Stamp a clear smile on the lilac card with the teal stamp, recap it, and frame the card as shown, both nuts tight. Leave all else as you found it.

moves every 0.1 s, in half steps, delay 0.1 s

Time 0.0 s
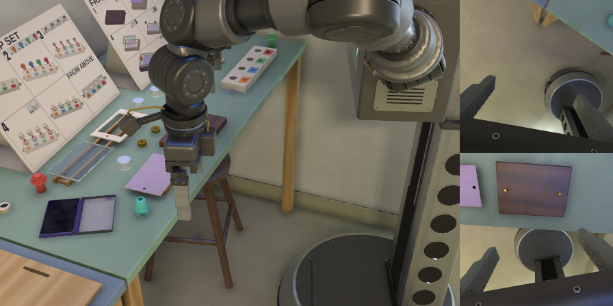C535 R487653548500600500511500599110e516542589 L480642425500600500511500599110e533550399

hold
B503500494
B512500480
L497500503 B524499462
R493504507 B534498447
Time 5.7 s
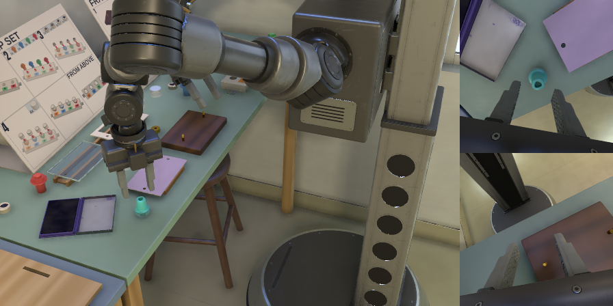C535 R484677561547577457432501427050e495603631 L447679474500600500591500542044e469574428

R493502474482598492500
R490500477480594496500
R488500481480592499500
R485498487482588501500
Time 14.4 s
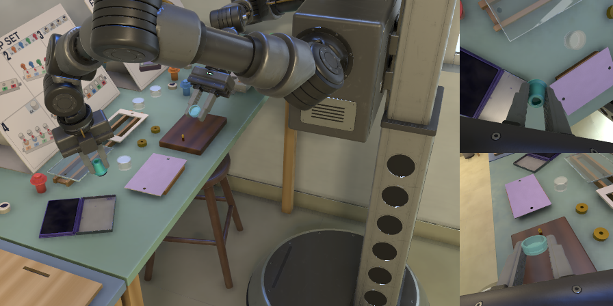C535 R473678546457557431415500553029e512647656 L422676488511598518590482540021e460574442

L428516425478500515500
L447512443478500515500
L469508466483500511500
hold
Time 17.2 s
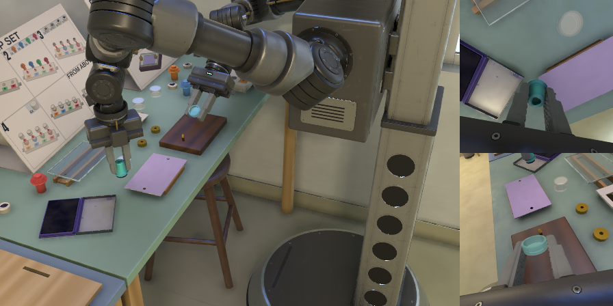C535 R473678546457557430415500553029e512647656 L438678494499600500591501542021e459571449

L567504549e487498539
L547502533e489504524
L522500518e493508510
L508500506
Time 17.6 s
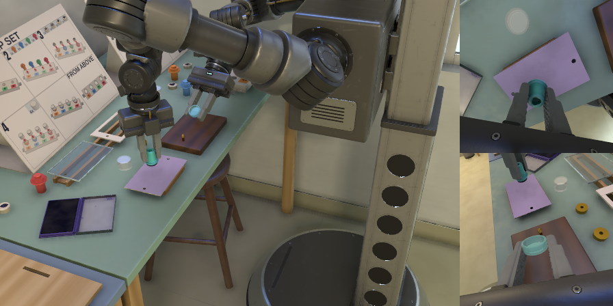C535 R473678546457557430415500553029e512647656 L452679504499600500591501542021e456572456

hold
hold
hold
L500516500
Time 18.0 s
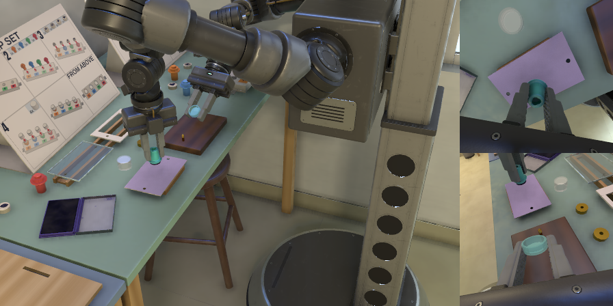C535 R473678546457557430415500553029e512647656 L453679505500600500591500542021e455572456

L500534500
L500542500
L500538500
L500526500
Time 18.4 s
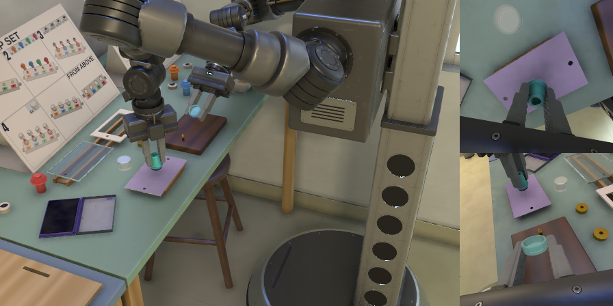C535 R473678546457557431415500553029e512647656 L453684505500600500591500542021e453576457

L500518500
L500510500
L500508500
L500498500
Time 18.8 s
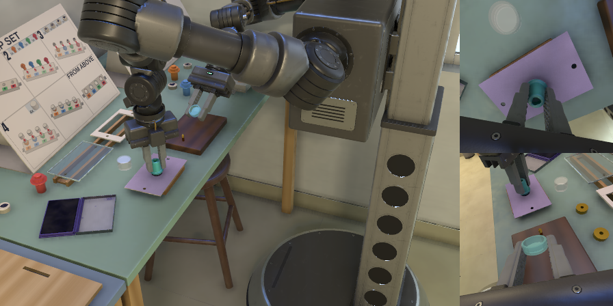C535 R473678546457557430415500553029e512647656 L453687505499600500591501542021e452578458

L500486500
L503458506503500497500
L508434517507500496500
L520424542512500492500
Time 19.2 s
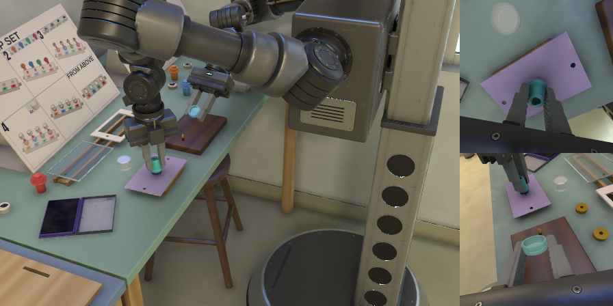C535 R473678546457557430415500553029e512647656 L453685505500600501591500542021e453576457

L530432568516500491500e518470505
L539446589516500488500e505480523
L544460598519500488500
L550472601520500487500
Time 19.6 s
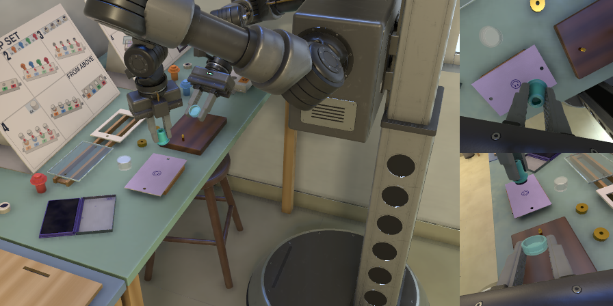C535 R473678546457557430415500553029e512647656 L458671517505599510590491542021e457569457

L551480600522500485500e483512532
L550490593522500485500e473534527
L544498580522500488500e468550516
L530506556520500489500e473550503
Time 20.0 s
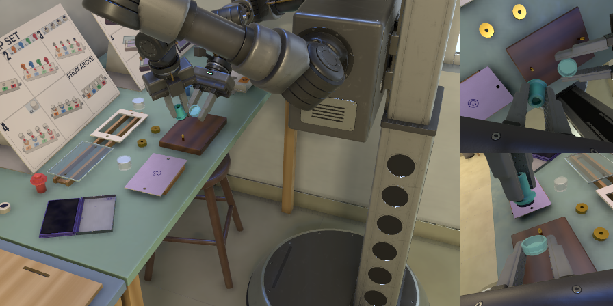C535 R473678546457557430415500553029e512647656 L467667536514596522589477540021e454570464

L520510536517500489500e479544489
L509508516512500492500
L504504507
hold
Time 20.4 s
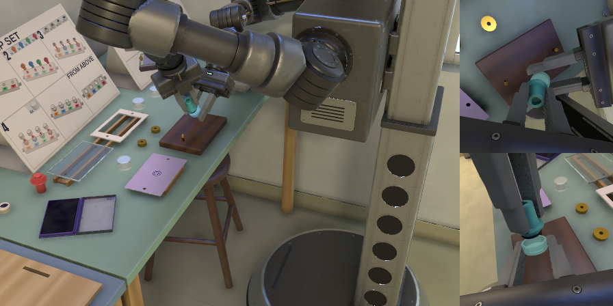C535 R473678546457557430415500553029e512647656 L472668544521592533587467536021e450578464

hold
hold
L501504501
L503506503
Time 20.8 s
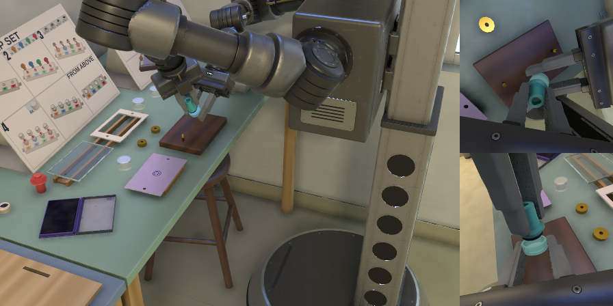C535 R473678546457557430415500553029e512647656 L472668544521592533587467536021e450579464

L504506504
L505504506
L505502506
L504500507503500500500
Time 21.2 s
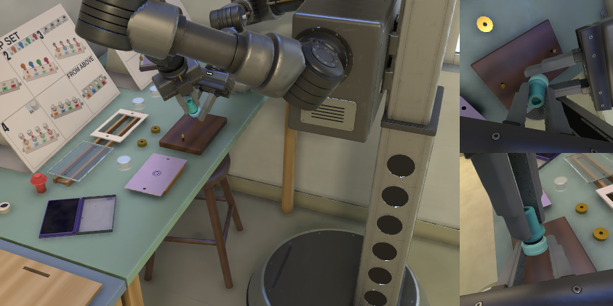C535 R473678546457557430415500553029e512647656 L473670545521592533587467536021e449579465

L501500504510500496500
L501502501519500488500
L499504499526500484500
L499506496526500484500e501542439
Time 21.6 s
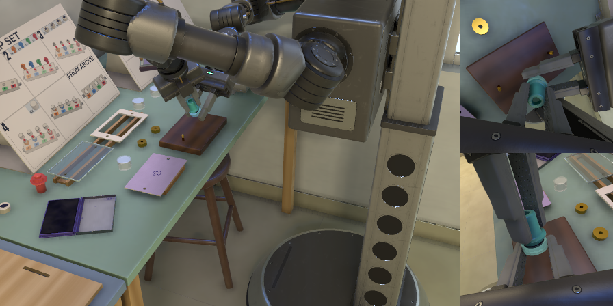C535 R473678546457557430415500553029e512647656 L473670546524589538586463535021e449582462

L499504499517500489500
hold
L501500501501500499500
hold
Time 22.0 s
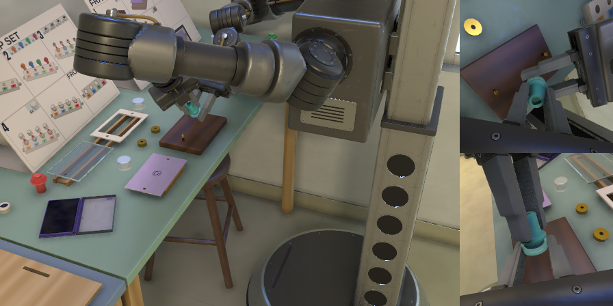C535 R473678546457557431415500553029e512647656 L473671545530582549583452529021e449588454

hold
L503506503
L505512509e496494517
L507516510e496490522
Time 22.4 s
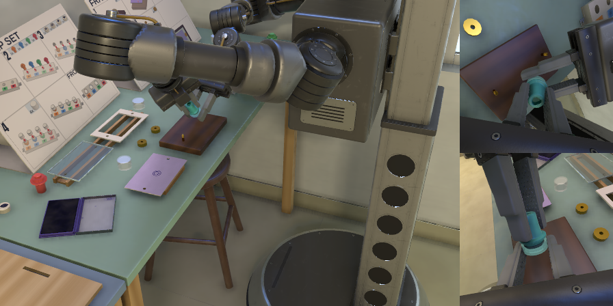C535 R473678546457557430415500553029e512647656 L473671546530582549583452529021e449588454

L505514509e498490521
L505512506
hold
L503500500
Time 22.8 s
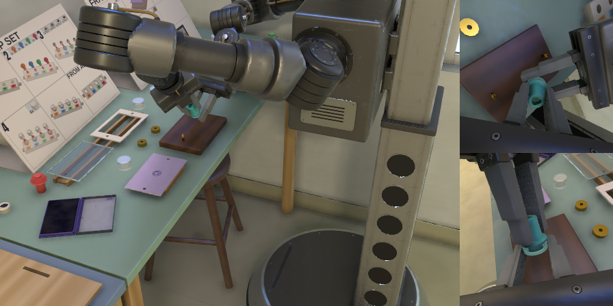C535 R473679546457558431415500553029e512647656 L473673547530582549583452529021e449586457

L500494497
L500494497
hold
L500500500
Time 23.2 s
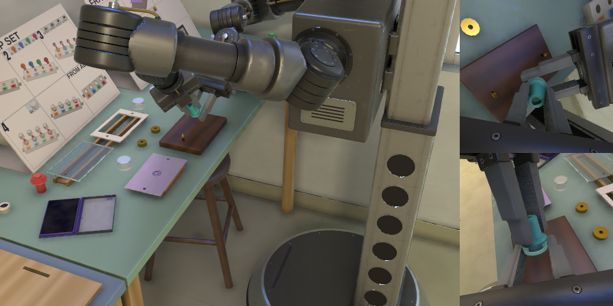C535 R473678546457558431415500553029e512647656 L473672546530582549583452529021e449586456

hold
hold
R500498500500500500518
hold
hold
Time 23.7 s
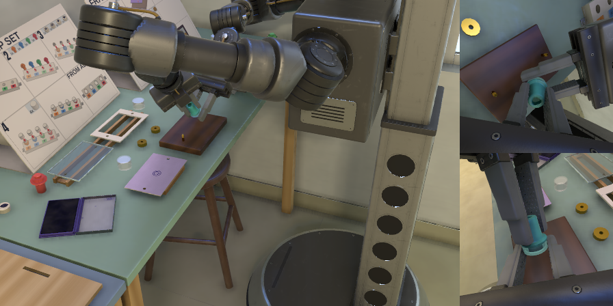C535 R473678546457557430415500553035e512647656 L473672546530582549583452529021e449586456

hold
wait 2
R504496504 L500496497
R509488513 L496488493
R517474528 L492484486
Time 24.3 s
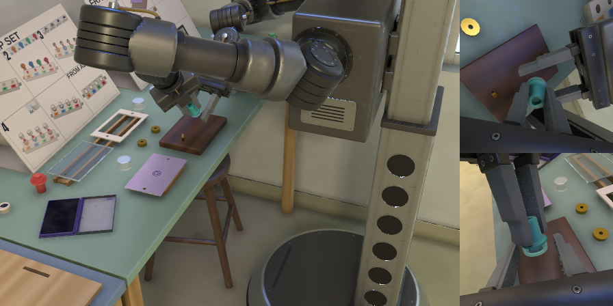C535 R473678546457557430415500553047e512647656 L473672546530582549583452529021e449586456

R524460543 L488484473
R519446547 L482494451494500503500
R508440541 L472504422486500508500
R499444528 L466514398477500513500
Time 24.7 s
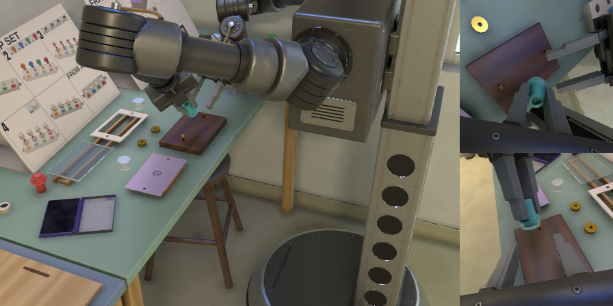C535 R477671553457557431415500553047e515640662 L471669541530582548583453530021e452584450

R495458518 L461516384474500516500e533482445
R497474508 L458516378472500517500e533486445
R498488504 L457518377472500517500e533490448
L458518375472500517500e534490452
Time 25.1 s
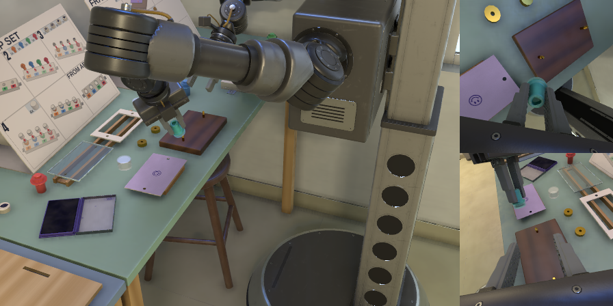C535 R476662557457557431415500553047e516632666 L464672520522591535587465536021e458581439

L458518375471500516500e531494457
L458516375471500516500
L455516375471500516500
L458524381472500517500
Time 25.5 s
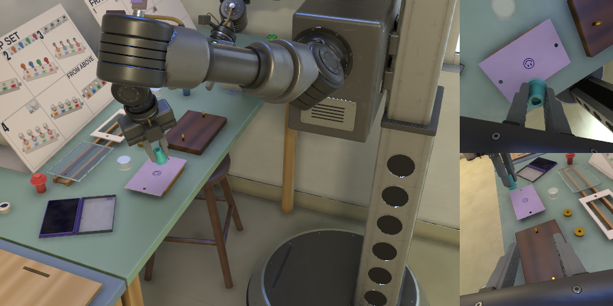C535 R476662557457557430415500553047e516631666 L456675497512597519590481540021e464580430

L461538389472500517500
L471552415475500515500
L484562453
L495556486e479534506
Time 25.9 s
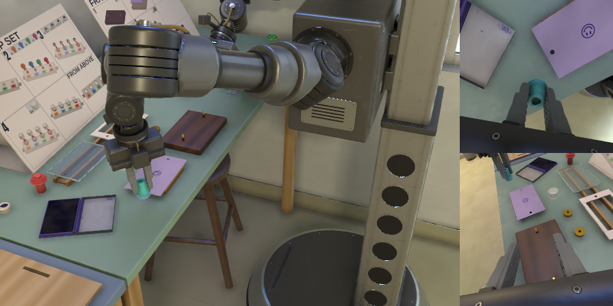C535 R476662557457557430415500553047e516631666 L448682476502600503591497542021e467582425

R500500500 L499540499e484528504
L500520500
hold
hold
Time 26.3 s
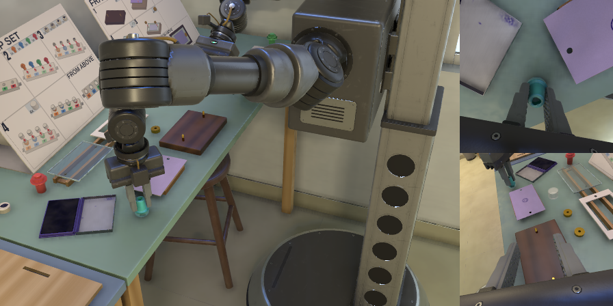C535 R476662557457557431415500553047e516631666 L447690474500600500591500542021e464587426

hold
L500502500500500500519
hold
hold
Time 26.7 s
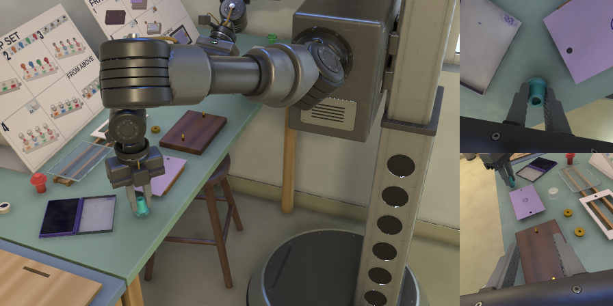C535 R476662557457557430415500553047e516631666 L448690474500600500591500542021e464587426

hold
hold
hold
L500496500
L500482500
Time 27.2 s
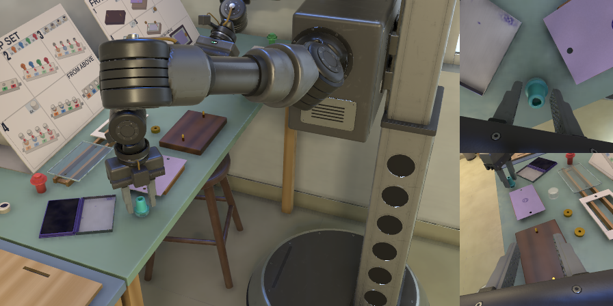C535 R476662557457557430415500553047e516631666 L448690474500600500591500542040e464587426

L500460500
L503434500
L501418501
L500428500
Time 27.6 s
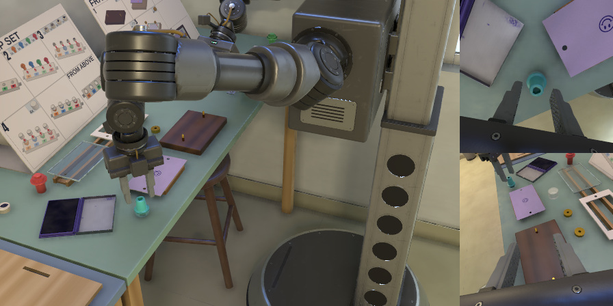C535 R476662557457557430415500553047e516631666 L448682474500600500591500542040e467583425

L500450500
L500476500
hold
hold
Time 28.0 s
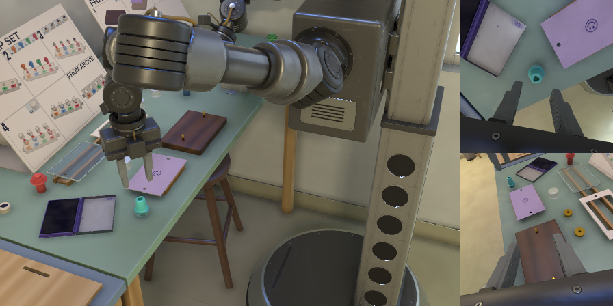C535 R476662557457557430415500553047e516631666 L448673474500600500591500542040e471578423

hold
R500496500 L500498500
R500490500e497484500 L500492500e500496497
R500482500e500476500 L500482500e500486497
R500470500e500468500 L501472501e499474499
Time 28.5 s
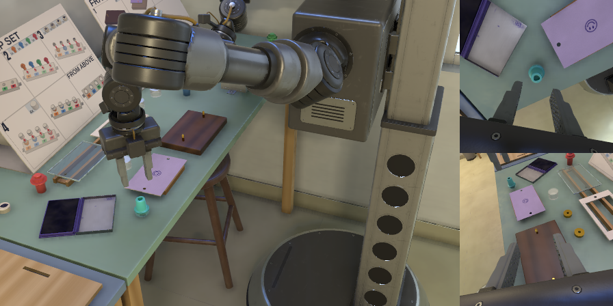C535 R476661557457558431415500553047e516630666 L448672474500600500591500542040e471577423

R500460500e500462500 L501460501e499462499
R500452500e499452499 L500452500e501454499
R500444500e497444500 L500444500e506448497
R501448499e497448500 L501448499e504452499
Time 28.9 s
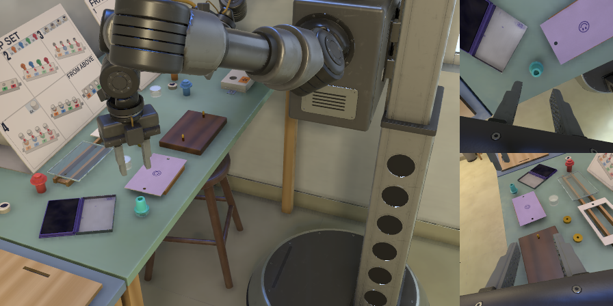C535 R476653557457557431415500553047e516623666 L448664474500600500591500542040e471571423

R503452500e499452499 L503452500e501454499
R501456501e500456500 L500456500e500456500
R500458500e500458500 L499458501e500456500
R500460500e499460499 L500460500e500460500
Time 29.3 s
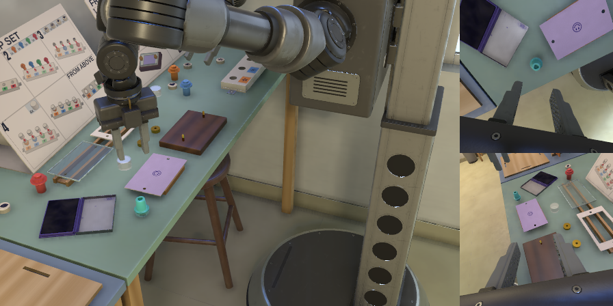C535 R476643557457557431415500553047e516613666 L448655474500600500591500542040e472562423

R500460500e499460499 L500458500e500460500
R500460500e500462500 L500460500e499460499
R500458500e500458500 L500458500e499458499
R500456500e500456500 L500458500e499456499
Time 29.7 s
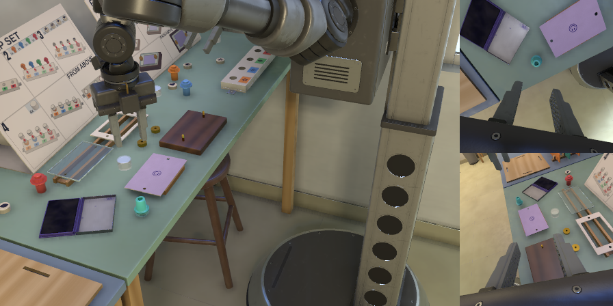C535 R476635557457557431415500553047e516605666 L448647474500600500591500542040e472554423

R500454500e500452500 L500452500e501452499
R500454500e500454500 L500454500e500454500
R500456500e500456500 L501456501e500456500
R501458501e500458500 L501458501e500458500
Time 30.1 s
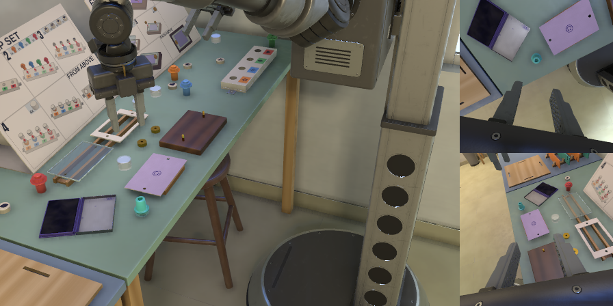C535 R476627557457557431415500553047e516597666 L448638474500600500591500542040e472545423

R501460501e500460500 L500458500e501458499
R500458500e500460500 L500458500e501458499
R500458500e499460499 L500460500e499460499
R500458500e499458499 L500460500e499458499
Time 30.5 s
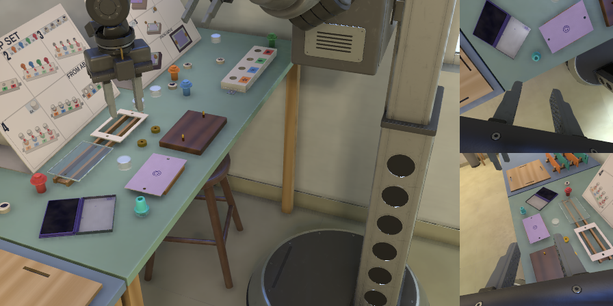C535 R476619557457557430415500553047e516589666 L448630474500600500591500542040e472537423

R500458500e500458500 L500458500e499458499
R500458500e500456500 L500456500e500456500
R500460500e500460500 L500458500e500458500
R501460501e500460500 L501460499e500458500
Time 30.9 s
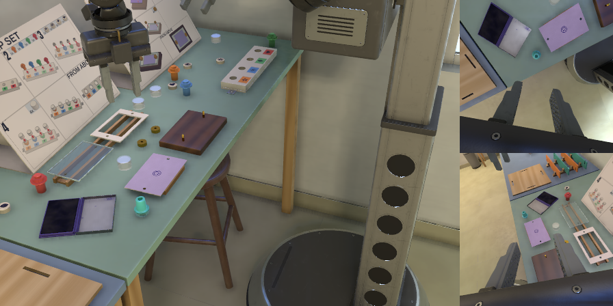C535 R476611557457557431415500553047e516580666 L448622474500600500591500542040e472529423

R500458500e500458500 L500458500e500458500
R500456500e499458499 L501458501e500458500
R500460500e499460499 L501460501e500460500
R500466500e500466500 L500466500e497464500
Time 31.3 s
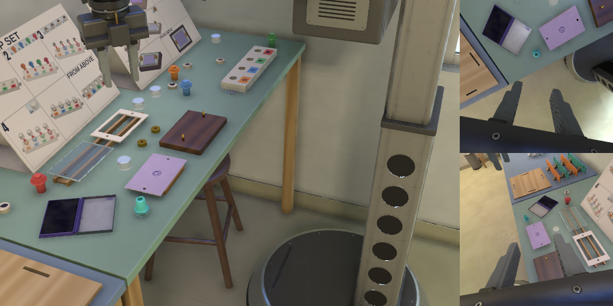C535 R476603557457557431415500553047e516572666 L448614474500600500591500542040e472521423

R500476500e503474500 L500474500e494468500
R500486500e501486499 Le494482500
hold
R501500501 L500500500
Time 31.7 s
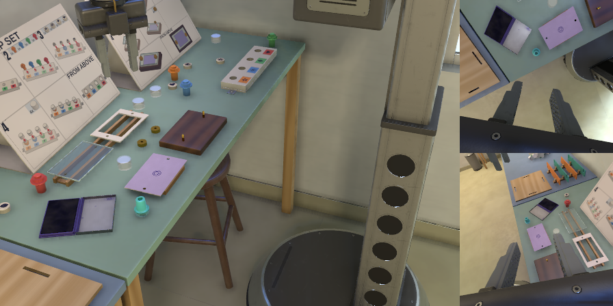C535 R476598557457557431415500553047e516567666 L448610474500600500591500542040e471515423

hold
hold
hold
B500500501
B500500506
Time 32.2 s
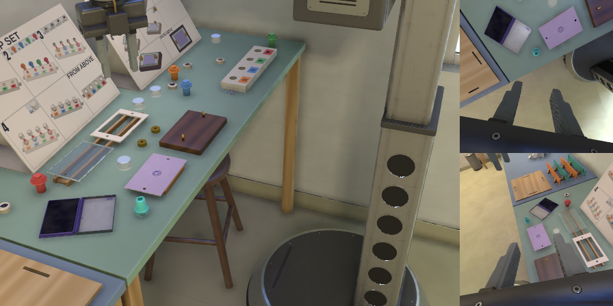C535 R476598557457557430415500553047e516567666 L448610474500600500591500542040e471515423

B500500515
B500500526
L502500496 B500500537
R500498494 B500500546
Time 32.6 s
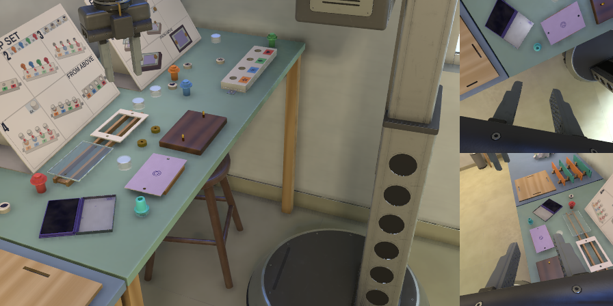C535 R475599553460557428413500549047e511567664 L451610468500600500588500547040e475515419

B500500555
B500500562
L501498499 B501500569
R501500499 B501500574
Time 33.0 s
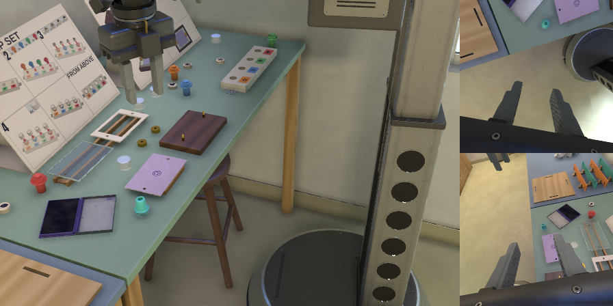C535 R474598535473557423406500533047e492567652 L464610448500600500579500561040e494515405

B501500579
L501500499 B500500582
B501500584
B501500584
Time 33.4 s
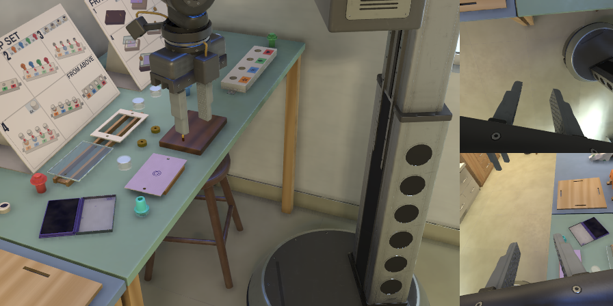C535 R476599512491557419401500511047e468567630 L487610424500600500564500577040e525515390

B501500584
B500500580
B501500577
B501500570
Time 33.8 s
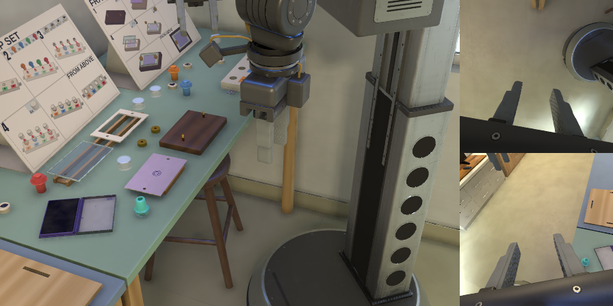C535 R485599489511557419401500487047e448567602 L516610406500600500543500590040e562515382

B501500565
B501500558
B501500549
B500500540
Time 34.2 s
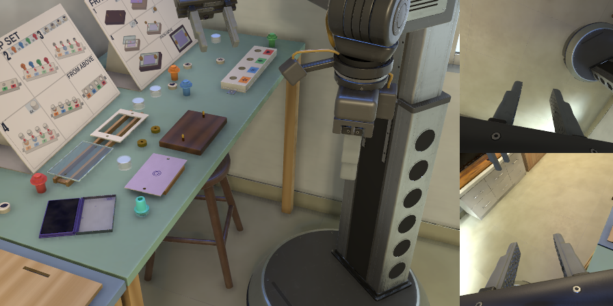C535 R495598473525558422405500469047e438567576 L540610397500600500526500596040e591515382

L497498503 B500499531
B501499519
R497500503 B501499509
L496500501
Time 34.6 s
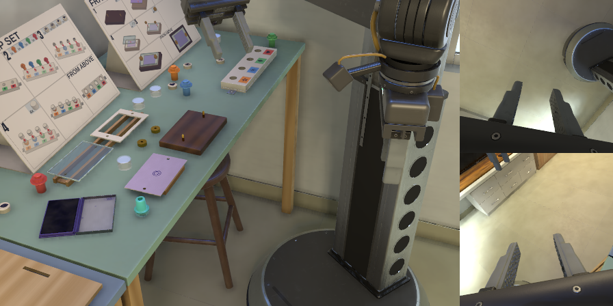C535 R500598467531558424407500462047e434567563 L551610395500600500519500598040e605515384

R497500503 L496500501
R500498503
hold
hold
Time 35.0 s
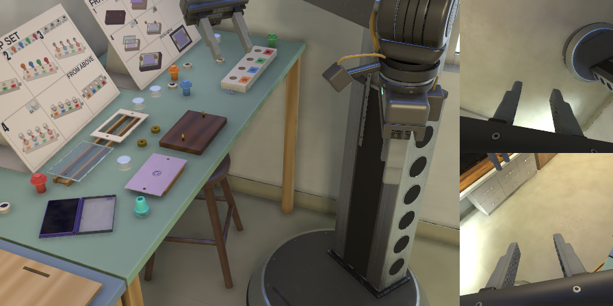C535 R499598467531557424408500462047e434567562 L550610395500600500518500598040e605515384

hold
hold
R494516508507478505540 B500500500
R487536515517456509540
R469564523521440514540
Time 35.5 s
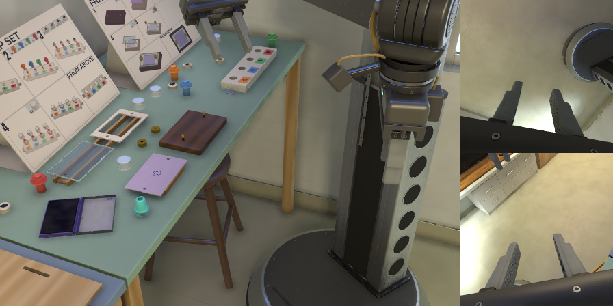C535 R499599467534559426409500458047e434567563 L550610395500600500518500598040e605515384

R455586528519436515540
R445602535519432518533
R443604536519432521500
R441604536516428526500
